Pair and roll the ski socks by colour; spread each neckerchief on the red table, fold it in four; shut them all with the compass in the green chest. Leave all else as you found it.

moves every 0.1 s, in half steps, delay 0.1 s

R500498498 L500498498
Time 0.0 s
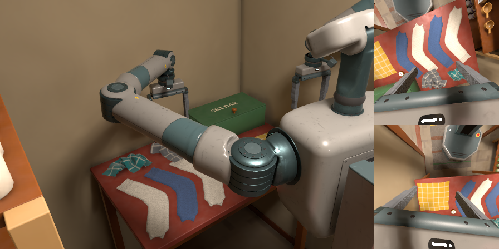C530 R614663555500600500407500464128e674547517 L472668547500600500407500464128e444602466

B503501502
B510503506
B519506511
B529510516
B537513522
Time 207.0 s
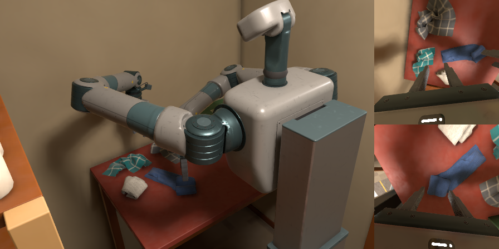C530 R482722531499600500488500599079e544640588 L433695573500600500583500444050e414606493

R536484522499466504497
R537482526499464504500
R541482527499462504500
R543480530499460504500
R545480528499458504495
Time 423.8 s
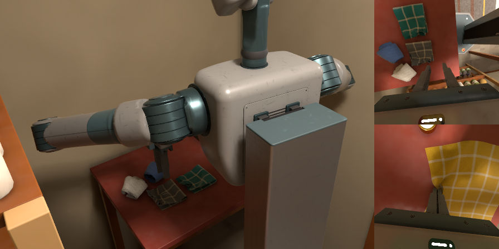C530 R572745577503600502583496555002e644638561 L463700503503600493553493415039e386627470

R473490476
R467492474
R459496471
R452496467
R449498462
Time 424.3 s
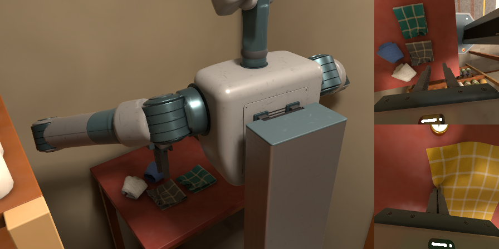C530 R566743573504600503583495555002e640640563 L463700503503600494553493415039e386627470

R443498461
R441498459
R438496458500500502500
R438496456e446522513
R438498456
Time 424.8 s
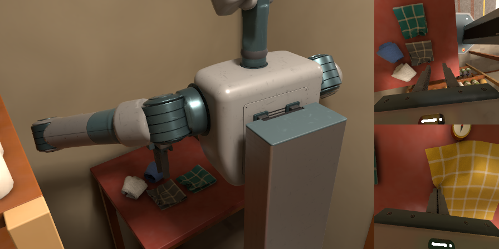C530 R553743564504600503583495555002e631645564 L463700503503600494553493415039e386627470

R439498458
R443498461500500502500
R448498464
R452498465
R455498470498500502500
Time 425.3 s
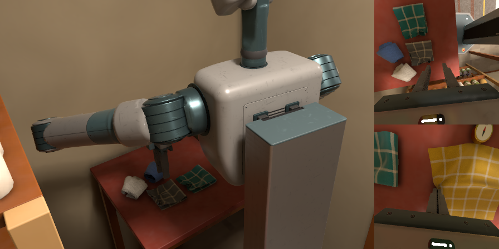C530 R542743556503600503583496555002e621650566 L463700503503600494553493415039e386627470

R459500473497500503500
R462502475
R466504478497500503500
R469504481497500503500
R475502484497500503500
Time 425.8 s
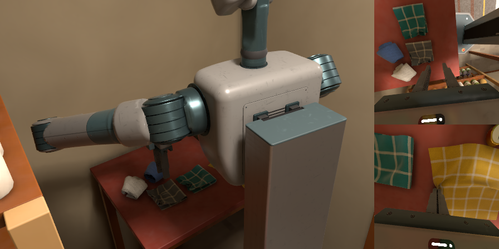C530 R533743551502600501583498555002e614654566 L463700503503600494553493415039e386627470

hold
R493500494
hold
hold
hold
R498498498500500500510
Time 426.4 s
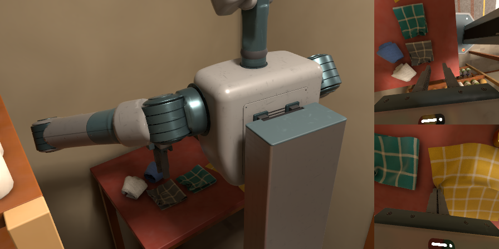C530 R531744550500600500583500555002e611655566 L463700503503600494553493415039e386627469

R495498495500500500513
R491498494
R491498492502500500509
R490498492e487498505
R490498490500500500507
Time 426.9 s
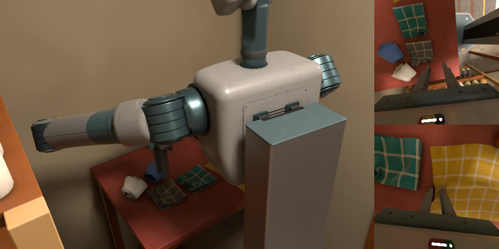C530 R529744549500600500583500555024e610656566 L463700503503600494553493415039e386627469

R490498492
R491498492500500500503
hold
R497496495
R498488498500498500500
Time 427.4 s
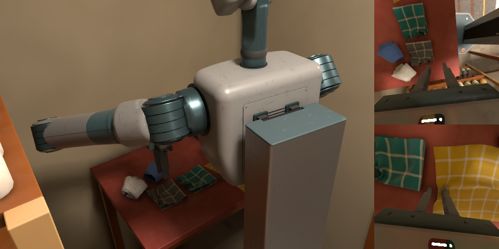C530 R527744548500600500583500555034e608656566 L463700503503600494553493415039e386627470

R498478500500496500500
R497462503500492500500
R497450505500488498500
R494442507503484497500
R494440507503482497500
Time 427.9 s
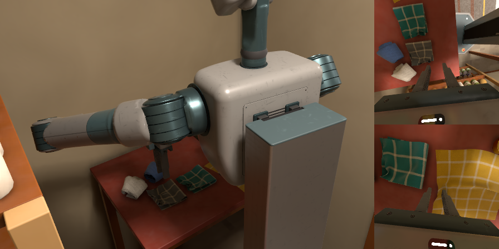C530 R527739548500600500581500558034e607654568 L463700503503600494553493415039e386627470

R497448505503480497500
R499458504501480496500
R504476501501478496500
R508488502501476496500
R516496501501474494500
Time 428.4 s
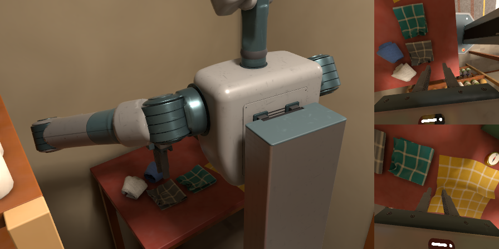C530 R526729550503600502571496570034e605648571 L463700503503600494553493415039e386627470

R522498505501472494500
R530500504501468494500
R538500506501466494500
R545500508500462492500
R551500509500460492500e525470509
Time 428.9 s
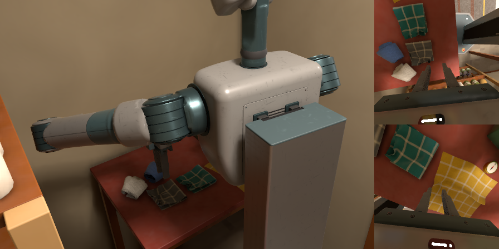C530 R530729551506600504556493583034e606645573 L463700503503600494553493415039e386627470

R557500510500458492500
R561502511500456492503
R565502512498456491500
R569502513498454489500
R573500514498454489500
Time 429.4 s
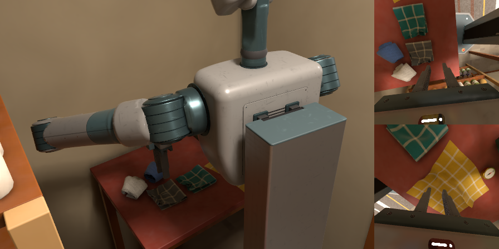C530 R543729553511599506525491596037e613639574 L463700503503600494553493415039e386627469

R575502514496452489500
R577500515496454489500
R577502513496454489500
R577502513496454489500e546466498
R577502515494454489500
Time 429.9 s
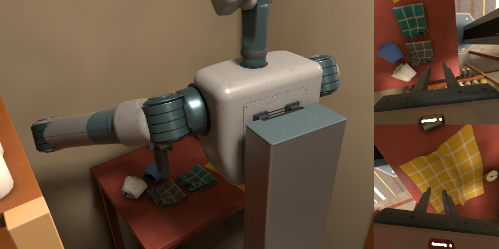C530 R557730556515599508495492600037e623634573 L463700503503600494553493415039e386627469

R575500514494454489500
R573500514494456489503
R571500511494458489500
R567502512494462489500
R563502512494464490500
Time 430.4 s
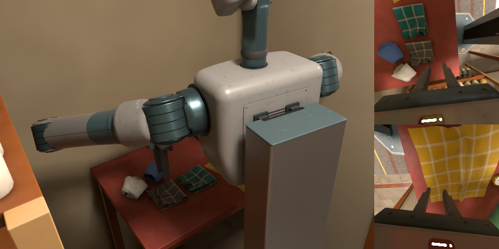C530 R573731560520597510460498592040e632627572 L463700503503600494553493415039e386627470

R559502511496466491500
R553500509496468491500e530476492
R550500507496472491500e522478494
R540498507495476493500
R534500505495480495500
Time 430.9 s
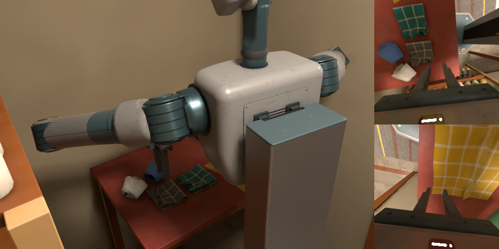C530 R585731562524596512440505580040e639623569 L463700503503600494553493415039e386627469

R522498503497486495500
R512498501
hold
hold
hold
L522504503502498498500
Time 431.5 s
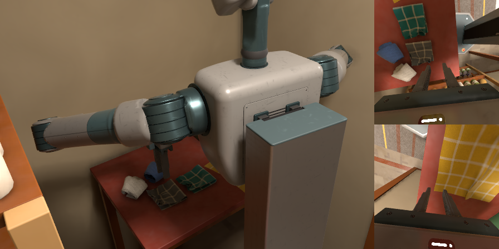C530 R588731563525596512434508575040e642621569 L463700503503600494553493415039e386627470

L547510510503498497500
L572516518505496495500
L583520522506496493500
L593522526506494493500
L599524525506494491500
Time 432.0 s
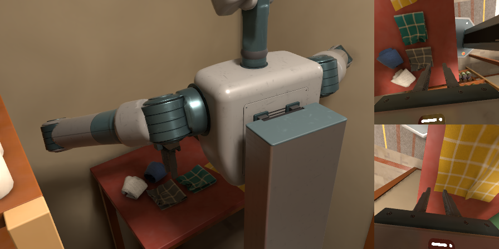C530 R588731563525596512434508575040e642621569 L473702505505600496554494416039e391632476

L605524527506494491500e566548565
L607526527508494490500e569548560
L607526527508496490500
L604528529508494491500
L601528526506494491500
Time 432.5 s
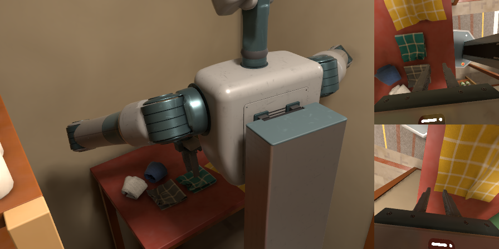C530 R588731563525596512434508575040e642621569 L491707511511599500557494418039e404643490

L597530525506494491500
L591532522508496491500
L589534523508496493500
L587538523510496494500
L589542523510494494500
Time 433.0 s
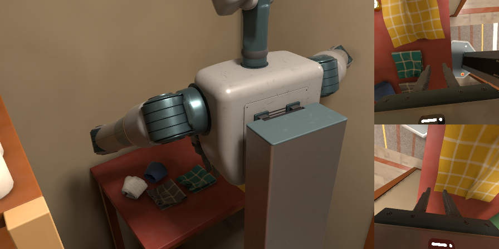C530 R588731563525596512434508575040e642621569 L512714517516599504560494420039e420653498

L589546523510494494500e572544518
L589546521510494494500
R498500498502502500500 L585546523510494494500
R498504498503502503500 L582546520510496494500
R500508498507502504500 L574544518509496496500
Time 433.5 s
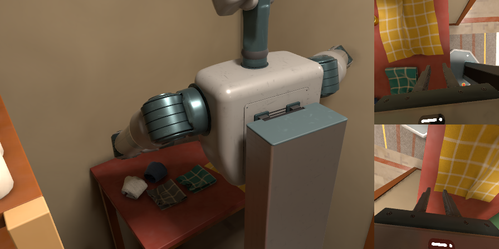C530 R588731563525596512434508575040e642621569 L530723522519598510562496422039e435663501

R500510498509502504500 L566540516509496496500
R500510498509502504500 L558532515
R500510498508504502500 L549526511507496497500
R498506498506502501500 L531516507
hold
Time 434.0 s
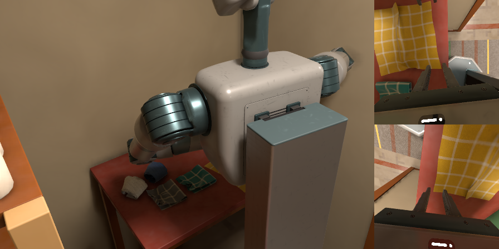C530 R589734563523596517436502577040e643623567 L546732527521596516565499424039e448669502

hold
hold
hold
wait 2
R500498498
L497498497
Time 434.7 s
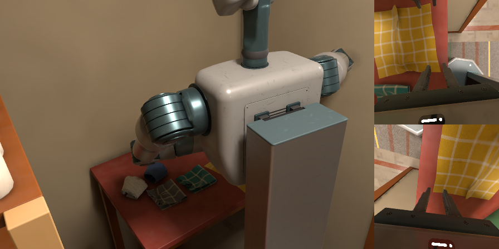C530 R589734563523596518436501577040e642624567 L548733527522596518565499424039e449670501

hold
hold
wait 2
R498506498502500500500 L500508500
R498516498 L500520500502500500500
R498526498503500503500 L500532500503500503500
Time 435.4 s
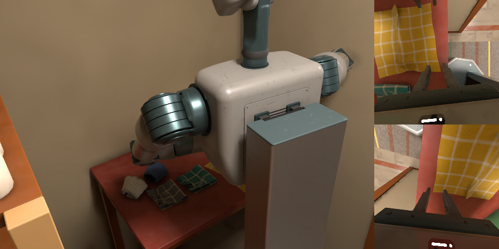C530 R589734563523596518436500577040e643624567 L547733527522596518565499424039e449670501

R498530498503500503500 L498536500505500503500
R500530498 L498534500
R498528498 L498532498
R498524498502500502500 L498528498
R498518500 L498522498502500500500
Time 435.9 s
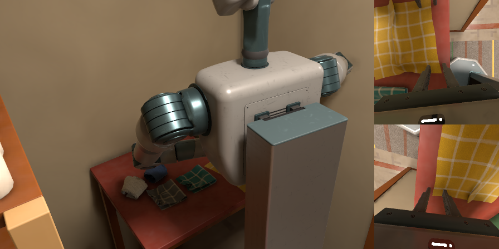C530 R589741563521596520436498577040e642628567 L547740528520596520565502424039e450673499

R500514498 L498516500
R500512498 L500512498
L500506498
hold
hold
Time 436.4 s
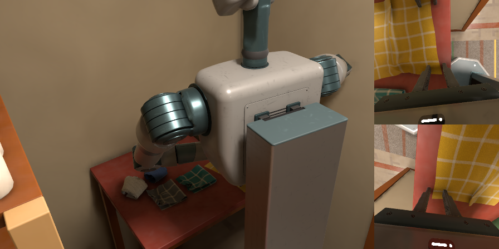C530 R589744563521596520436497577040e641630566 L547744528520596521565503424039e451674498

R496498501500500498497 L498500500500500500497
R495498503500500498493 L495500503500500500494
R492498507 L493500505
R492498507500500500495 L490502506500498500495
R493498505e492494507 L491502504
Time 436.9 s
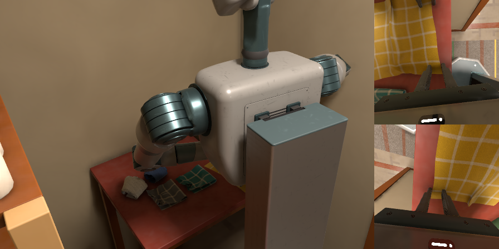C530 R588744564521596521436498577028e640630567 L547744529520596521565503424028e451674498

R493498503500500500496 L493502505500500500495
R496498501 L493502503
R496500501500500500495 L493502503500500500496
R498500502 L493502503
R497498503500500500495 L493502503500500500495
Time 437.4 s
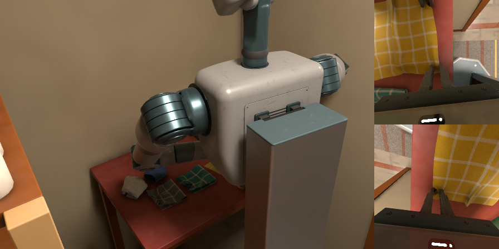C530 R587744565521596520436498577019e639629568 L546744529520596521565503424019e450674498

R497500503 L493502505
R495500503502500500496 L493502505500500500496
R495500503 L493502505
L493502503500498500497
R498500502
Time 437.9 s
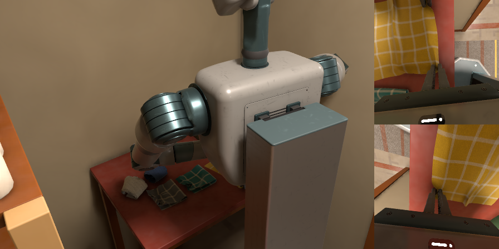C530 R586744566521596521436497577009e639629568 L545744530520596521565503424005e449673498

L496502501500500500504
hold
R498500500500500500497 L496502501500500502497
L496502499500500502497
R500500498500500500503 L496502499500500502505
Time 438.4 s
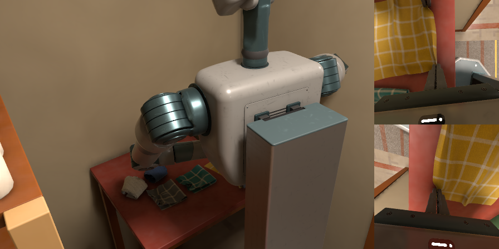C530 R586744567521596521436497577004e638629568 L545744531520596521566503424002e449673498

L496502499500500500500
R500500498500500500495 L496502499500500500495
hold
R500500500
hold
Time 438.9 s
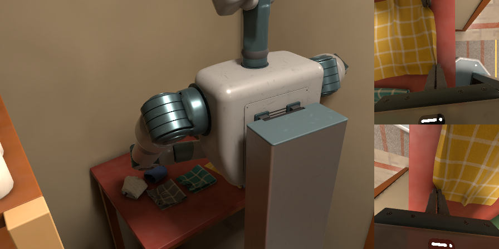C530 R586744567520596521436497577004e638629568 L545744531520596520565502424002e449673498

hold
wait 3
R504498491498502498500 L497500493498500500500
R510498484497502497500 L500500490498502500500e497494505
R514498474495504495500 L504500482497506497500
R517496469495506495500 L507498479495508497500
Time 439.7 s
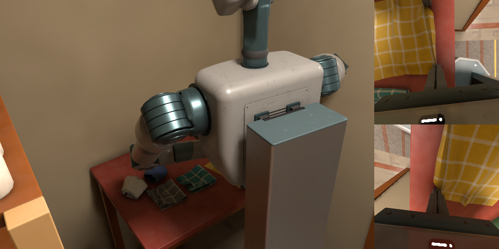C530 R586744565521596519436499577002e638629568 L545744530520596520565502424002e449673498

R520496465493508494500 L507498475495508497500
R520496463493508494500 L507496475495508497500
R520496463493508494500 L508496473495508497500
R520496463493508492500 L509496475493508496500
R518496465493508492500 L509496475495508495500
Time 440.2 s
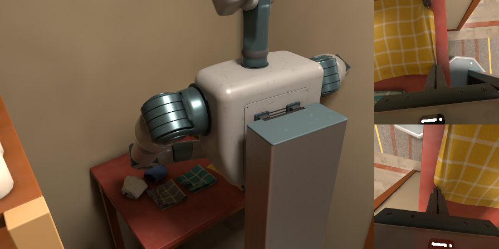C530 R591744559525596514440504580002e640630567 L547744526524596515561497420002e448672499

R517496467493506494500 L509496479495508495500
R515496470495506495500e498498502 L506496481495506497500
R513496476495504495500 L503496484497506497500
R507498485 L503496488
R504498491498502498500
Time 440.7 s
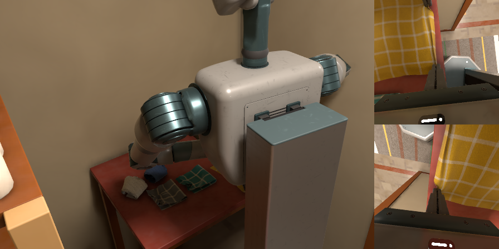C530 R594743553529595508444510582002e640630567 L549743522527596511556493418002e448672498

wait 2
R500498498
hold
R500492500502500500500 L498494498
R498482502505500503500 L496482499502500502500
R497470503509498506500 L495470503503500503500
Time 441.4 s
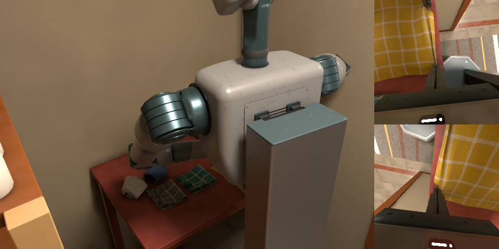C530 R594743552530595508445510583002e640630567 L549743522528596510556493417002e447672498

R495464505509498506500 L495462505
R494458509 L492458509502500502500
R489456514 L489456512
R485454521498500498500 L484454519496500499500
R480454526493502494500 L480454524491500494500
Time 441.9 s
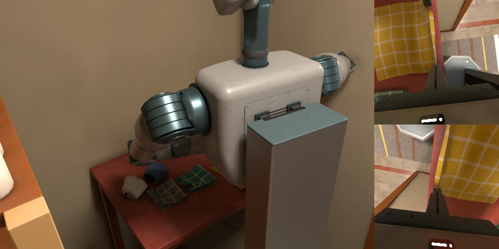C530 R593736554526596512443505582002e644626566 L548736524526596512556495417002e447669501

R477456532490502492500 L475456529489502494500
R474458535488502491500 L472458535488502491500
R473464539488502491500 L472464537488502491500
R471468541490502492500e461474528 L469470540488502491500
R470474545490502492500e455478529 L468474542488502491500
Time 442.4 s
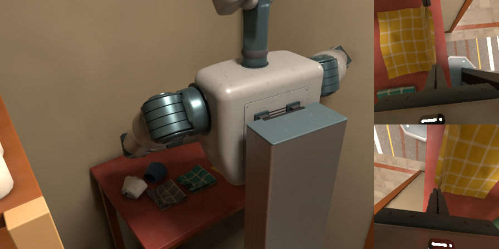C530 R589728560530595506445512582002e640621569 L544728529530595506555488418002e441663504

R467476548490502492500e451482528 L466476546488502491500
R466480552488502491500e447486527 L463480547486502491500
R464484554488502491500 L463484549486502491500
R464492554488502491500 L462494551487502493500
R464502554490502492500 L462502551487504493500
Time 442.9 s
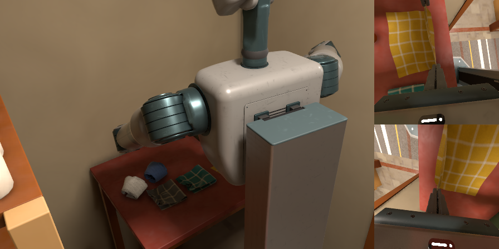C530 R582723571536593496447523582002e631617575 L537723540537593495553475419002e435657506

R463512556490502492500 L460514551488504491500
R463524556490502492500 L460524553488502491500
R464532554490502492500 L460532551488502491500
R467538550490502492500 L463538547487502493500
R469540547491500494500 L466540542489502494500
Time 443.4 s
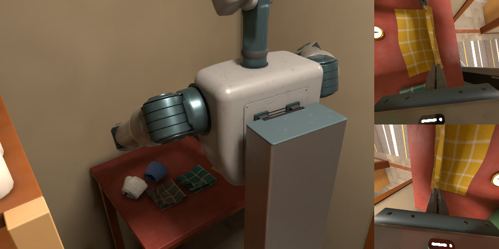C530 R574726583541590487450533580002e617620579 L529726551543589486549464421002e435656507

R473540541493500494500 L470542536491502494500
R475542538495500495500 L472544533493502496500
R479544532495500495500 L475546529493502496500
R483542531495500495500 L478544526493502496500
R487538524495500495500 L479540520
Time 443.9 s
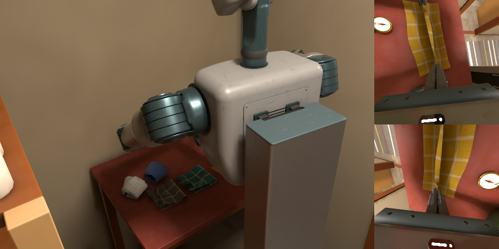C530 R568735592544588481453541578002e604627580 L523735560547586479546456423002e440658508

R490528518 L485530513496500499500
hold
L494508499
hold
hold
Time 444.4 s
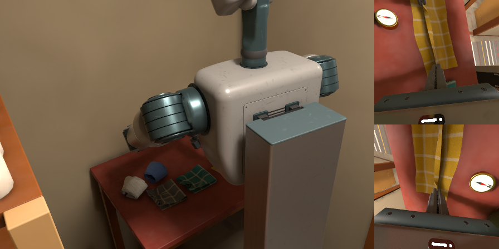C530 R565740595545586478454544577002e597631579 L521740563548584477545453424002e445659509

hold
hold
R502500498502500498510 L497500495500502502510
L497500495
R500500500 L497500497502500502500
R498498500502498500504 L498500500502500500504
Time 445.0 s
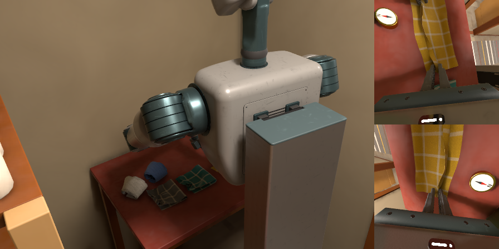C530 R566741596546586479454543577012e597632579 L520741563548585476545453424012e445659509

R498498502 L498500500504500501500
R496498501503498503500 L498500502503500503500
R495500505505500503500 L495500503505500503500
R492500507507500504500 L492500509507498506500
R489500512509500506500 L489500512509498506500
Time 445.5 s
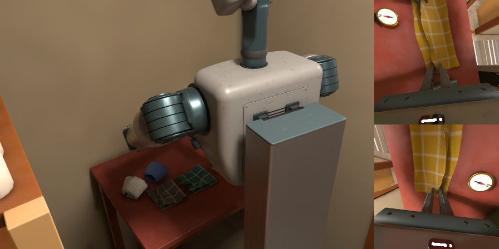C530 R565741596545587481453542578016e597631579 L520741564546586478546456423016e445659509

R486500515511498506500 L486500515511498506500
R486500519512498509500 L486500517512498509500
R486500519512498509500 L486500517514498509500
R488498516512498509500 L488500516514498509500
R491496512512498509504 L489498512514498509504
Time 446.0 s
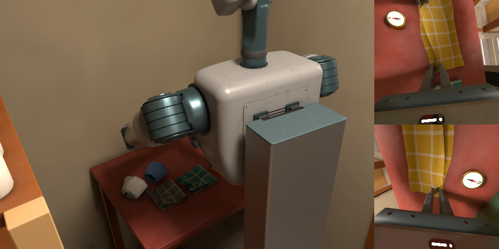C530 R563742600541590487450533580016e598630579 L518742568542590485549464421016e443658509

R492486507514498509500 L492488509512498509500
R495472503515500507504e522474505 L495476505512498509503
R496450501515504507500e529460506 L495456503512498509500
R498432502517508508504 L496440501512498509504
R498422500517512508500 L496428499513498507500
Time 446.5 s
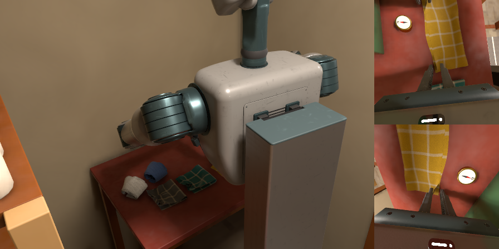C530 R561739602536593496448524582023e603626580 L516740570537593493552474419024e439655509

R498420500515514507500 L498424498511498506500
R498430498513516507500 L498426498509498506503
R498446500511516504505 L498436500507498506504
R500466498510518502500 L497448497505500503500
R501484496508520502500 L491460492505500503500
